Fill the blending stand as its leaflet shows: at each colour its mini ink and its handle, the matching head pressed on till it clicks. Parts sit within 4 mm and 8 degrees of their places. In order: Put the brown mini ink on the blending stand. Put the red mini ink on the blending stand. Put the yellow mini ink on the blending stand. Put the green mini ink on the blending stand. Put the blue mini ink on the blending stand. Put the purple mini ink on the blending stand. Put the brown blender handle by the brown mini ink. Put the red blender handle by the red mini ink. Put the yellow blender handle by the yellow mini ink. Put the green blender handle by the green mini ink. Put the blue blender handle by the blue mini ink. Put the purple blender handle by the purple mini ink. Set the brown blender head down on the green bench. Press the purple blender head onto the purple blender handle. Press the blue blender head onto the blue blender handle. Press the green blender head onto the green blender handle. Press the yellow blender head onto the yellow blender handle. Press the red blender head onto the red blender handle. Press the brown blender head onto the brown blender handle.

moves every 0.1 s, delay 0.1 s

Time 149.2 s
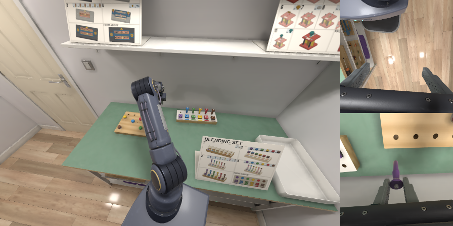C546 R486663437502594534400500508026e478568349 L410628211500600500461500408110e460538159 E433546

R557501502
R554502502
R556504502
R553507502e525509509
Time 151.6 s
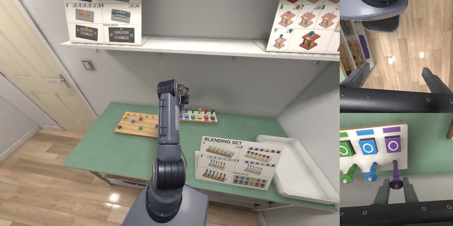C546 R526674439503594534400500508026e500576358 L410628211500600500461500408110e460538159 E433546

R500504499
R500504498
R500504499500500500500
R500504499
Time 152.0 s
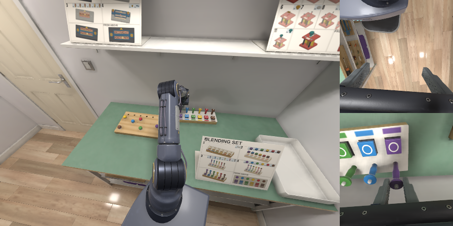C546 R526676439503594534400500508026e500577359 L410628211500600500461500408110e460538159 E433546

R500504499
R500504499
R500504499
R500504499
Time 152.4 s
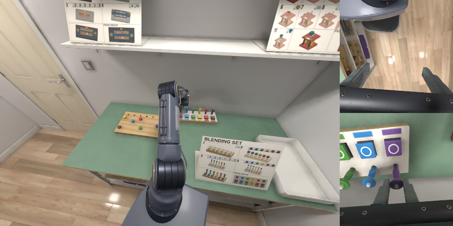C546 R526679439503594534400500508026e500579359 L410628211500600500461500408110e460538159 E433546

R500504499
R500504499
R500504499
hold
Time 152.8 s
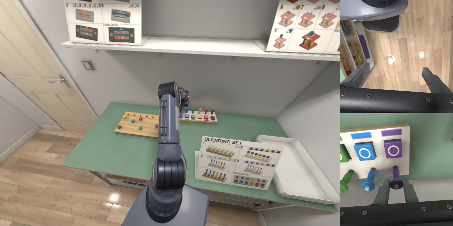C546 R526681439503594534400500508027e500580360 L410628211500600500461500408110e460538159 E433546

hold
hold
R500499499
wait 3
R500499499500500500516
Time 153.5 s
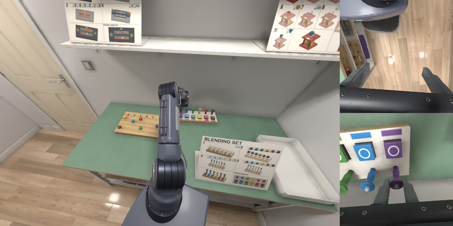C546 R526681439503594534400500508026e500580360 L410628211500600500461500408110e460538159 E433546

hold
hold
hold
hold
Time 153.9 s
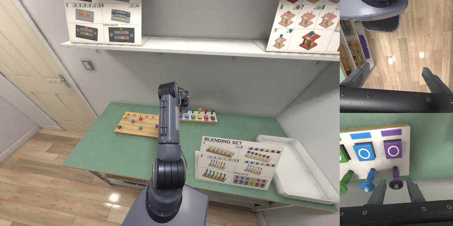C546 R526681439503594534400500508042e500580360 L410628211500600500461500408110e460538159 E433546

hold
hold
hold
R500489498
R499479498
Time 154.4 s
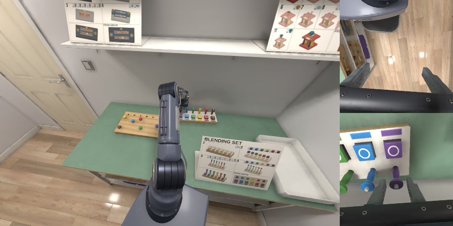C546 R526679439503594534400500508042e500579359 L410628211500600500461500408110e460538158 E433546

R493471496
R485469493
R469478487501502500500
R457490483
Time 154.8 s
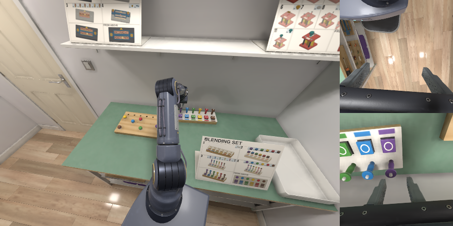C546 R519668436503594535400500510042e495570354 L410628211500600500461500408110e460538159 E433546

R451498481501503500500
R450499481502503499500
R451498481502503499500
R449498481501503500500
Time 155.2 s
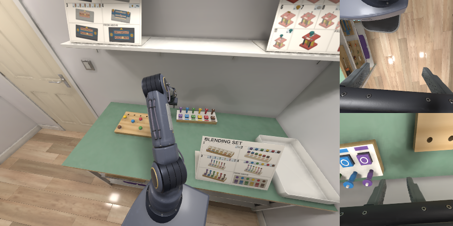C546 R497668429505593537401500514042e482564347 L410628211500600500461500408110e460538159 E433546

R450499481501503500500
R450499481502502500500
R450499481502502500500
R450499481501503500500
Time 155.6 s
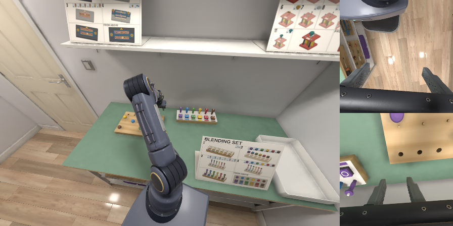C546 R476668421507592539402500517042e468562340 L410628211500600500461500408110e460538159 E433546

R449499480501503500500
R451499481502503499500
R450499481502503499500
R451499481501503500500
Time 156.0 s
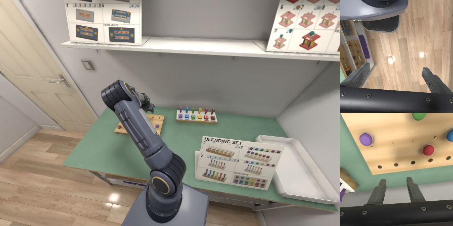C546 R455668413510591540402501522042e452564329 L410628211500600500461500408110e460538159 E433546

R450500480501503500500e464514472
R451501481502502500500e465518472
R449503481502502500500e468520472
R450503482501503500500
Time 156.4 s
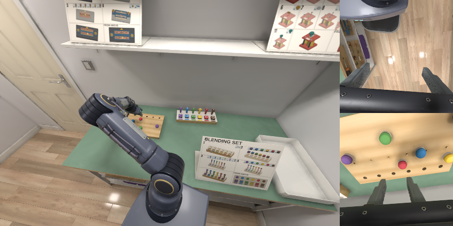C546 R433668405511590542403500526042e437571317 L410628211500600500461500408110e461538159 E433546

R452504482501503500500
R451506481502503500500
R452509481502503499500
R452512482501502499500
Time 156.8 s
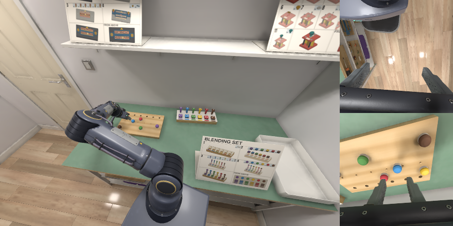C546 R412671397514589543405500531042e427581307 L410628211500600500461500408110e461538159 E433546

R454518483501502500500
R461522485502502500500
R473524489501502500500
R487521495
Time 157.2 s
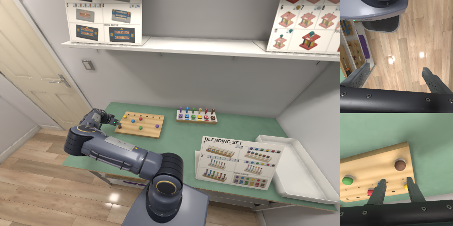C546 R395680391517588544406501534042e421595304 L410628211500600500461500408110e461538159 E433546

R496513499
R500504499
hold
hold
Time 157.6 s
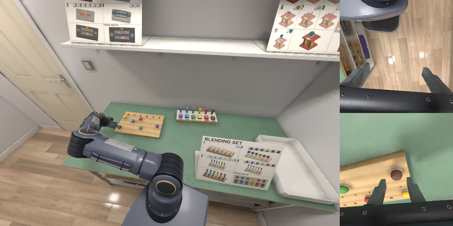C546 R394684391516588544406501534042e421597304 L410628211500600500461500408110e461539159 E433546

hold
hold
R501499501
hold
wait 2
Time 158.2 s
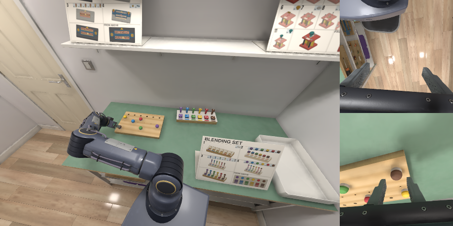C546 R394684391516588544406500534042e421597305 L410628211500600500461500408110e461538159 E433546

R503505503
R504511507
R505516509
R505517509501501501500
R503514507
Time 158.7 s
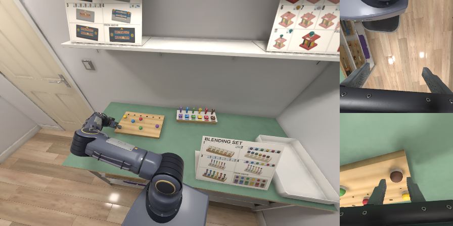C546 R395689394516588544406500534042e421602308 L410628211500600500461500408110e461538159 E433546

R502509505500500500500
R502504502
hold
hold
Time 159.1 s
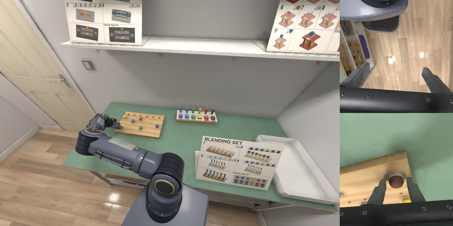C546 R396692396516588544406500534042e421604310 L410628211500600500461500408110e461538159 E433546

R500499500500500500476
hold
hold
hold
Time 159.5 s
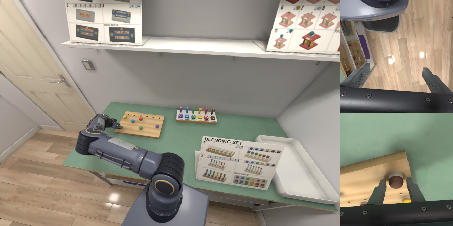C546 R396692396516588544406500534036e421604310 L410628211500600500461500408110e461538159 E433546

hold
hold
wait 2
R504489500
R508477501
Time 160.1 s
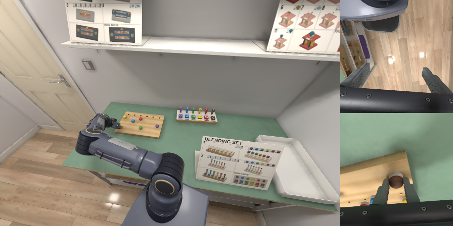C546 R396692396516588544406500534029e421603309 L410628211500600500461500408110e461539159 E433546

R520467503
R533464506
R543468508e511464498
R550474509e513466501
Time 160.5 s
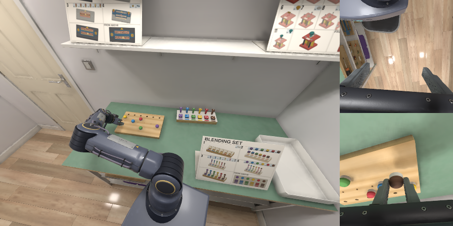C546 R406679398516588544406500534029e425588308 L410628211500600500461500408110e461538159 E433546

R552481509e516469506
R555483509e519470510
R556487509e520473512
R557489510e522475516
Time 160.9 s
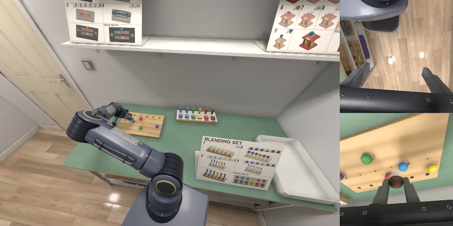C546 R428671402516588544406500534029e432575312 L410628211500600500461500408110e461538159 E433546

R557491510e524477519
R556492510e527478520
R557494510e530480522
R557495510e532482522
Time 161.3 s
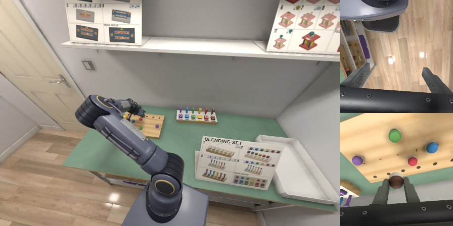C546 R452668406516588544406500534029e444565321 L410628211500600500461500408110e460539159 E433546

R557495510e534484523
R557496510e537485523
R556497509e539488523
R556498509e540490521
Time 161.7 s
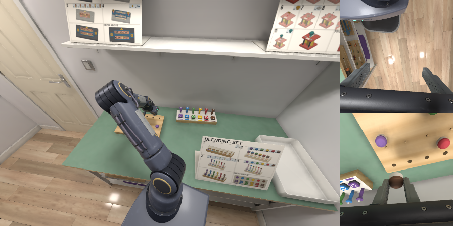C546 R476666411516588544406500534029e460559331 L410628211500600500461500408110e460538159 E433546

R556498509e542492520
R555498509e543494519
R557498509e545496517
R556499509e545498515
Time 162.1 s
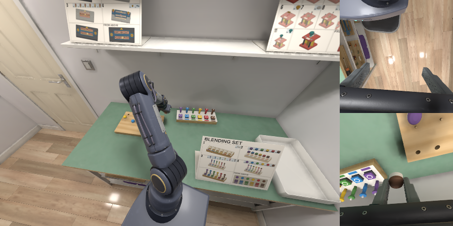C546 R499666415516588544406500534029e478556339 L410628211500600500461500408110e460538159 E433546

R556499509e545501513
R555499509e543503511
R557499509e542505510
R557499509e541507509
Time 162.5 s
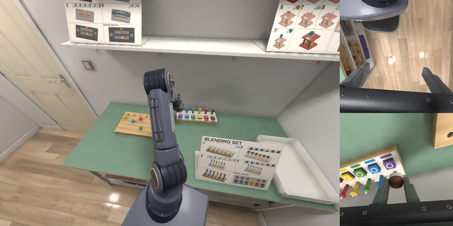C546 R523666419516588544406500534029e497557344 L410628211500600500461500408110e460538159 E433546

R557499509e539509508
R556500508e535512508
R556500509
R557500509
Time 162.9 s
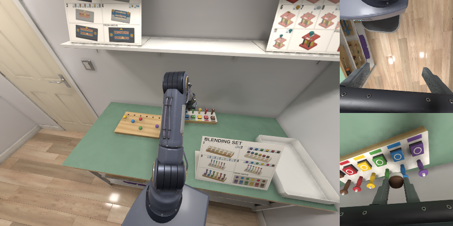C546 R547666424516588544406500534029e512562348 L410628211500600500461500408110e460538159 E433546

R555500509
R555500509
R556501509
R555501508
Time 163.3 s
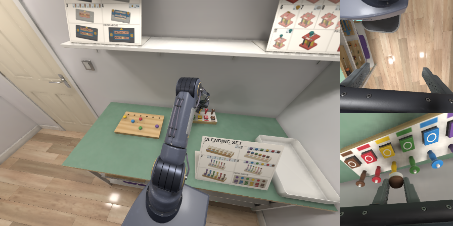C546 R571667428516588544406500534029e525572351 L410628211500600500461500408110e460538159 E433546

R555502508
R552502508
R542504507
R528505505
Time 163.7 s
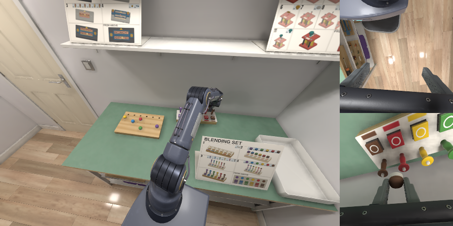C546 R594668432516588544406500534029e538586353 L410628211500600500461500408110e460538159 E433546

R514503502
hold
hold
hold
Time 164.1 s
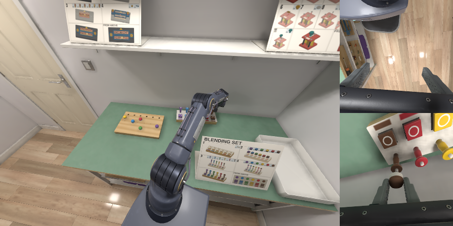C546 R599670433516588544406500534029e540590353 L410628210500600500461500408110e460538159 E433546

hold
hold
hold
R499499499
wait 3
R499500500
R499502501
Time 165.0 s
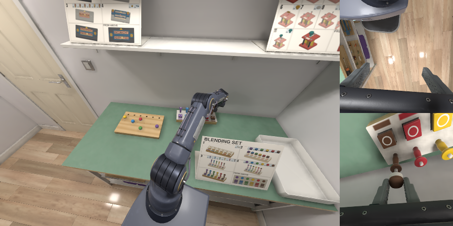C546 R599670433516588544406500534029e540590353 L410628211500600500461500408110e460538159 E433546

R499503501
R500504500
R500504499
R500505499
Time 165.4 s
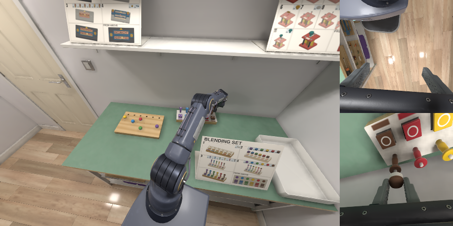C546 R599672434516588544406500534029e540591353 L410628211500600500461500408110e460538159 E433546

R499505499
R499505499
R499505499
R499507499
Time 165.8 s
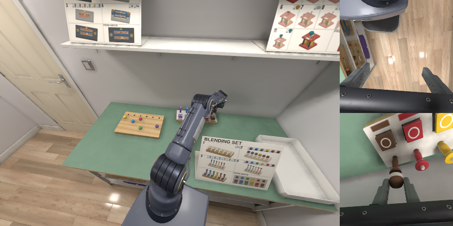C546 R599673434516588545406500534029e541592354 L410628211500600500461500408110e460538159 E433546

R499510498499500501500
R499512498
R499515498
R500500500500500500500
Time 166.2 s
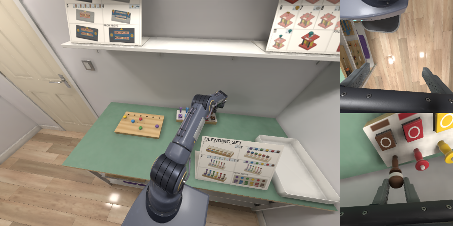C546 R599673435517588545406500534029e541593354 L410628211500600500461500408110e460538159 E433546

R499499499499500501500
hold
R500500498
R500499498
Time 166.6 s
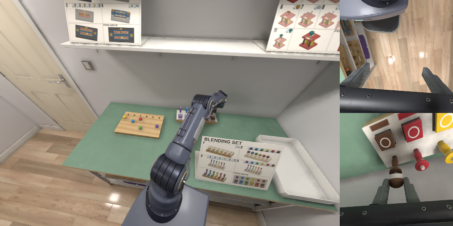C546 R598674434516588545406500534029e541593354 L410628211500600500461500408110e460538159 E433546

hold
hold
R499496498
R499492498499500500500
